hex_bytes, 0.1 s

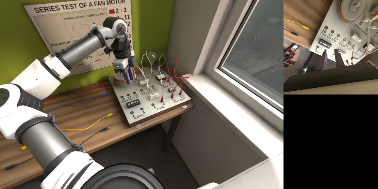R -55 390 451, 16 99 -6, 33 0 94, 24. Base. Camera 567, 0 74 68, 100 0 0

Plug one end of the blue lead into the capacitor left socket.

94C7F08307B974F6EDC80800800800
